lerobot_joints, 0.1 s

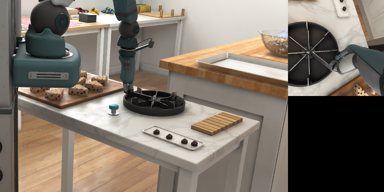R joints -37 30 131 19 146, 364 240 72, 20 57 -80, -26 -76 -60, 0, tips 15 41 123, 23 54 125, 7 53 124. Torso joints 670. Base. Camera 56 -1306 534, 22 93 -30, 98 -21 8
{"j1.pos": -37.4, "j2.pos": 29.6, "j3.pos": 131.4, "j4.pos": 19.0, "j5.pos": 146.3, "grip.pos": 0, "thumb_x.pos": 14.7, "thumb_y.pos": 41.4, "thumb_z.pos": 123.4, "index_x.pos": 23.1, "index_y.pos": 54.3, "index_z.pos": 124.6, "middle_x.pos": 6.8, "middle_y.pos": 53.3, "middle_z.pos": 124.2, "t1.pos": 669.6, "forward.pos": 0.0, "left.pos": 0.0, "turn_left.pos": 0.0}

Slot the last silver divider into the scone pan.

{"j1.pos": -37.3, "j2.pos": 31.3, "j3.pos": 131.2, "j4.pos": 17.5, "j5.pos": 143.2, "grip.pos": 0, "thumb_x.pos": 14.1, "thumb_y.pos": 55.4, "thumb_z.pos": 118.0, "index_x.pos": 21.8, "index_y.pos": 47.2, "index_z.pos": 121.8, "middle_x.pos": 5.3, "middle_y.pos": 46.0, "middle_z.pos": 121.0, "t1.pos": 669.6, "forward.pos": 0.0, "left.pos": 0.0, "turn_left.pos": 0.0}
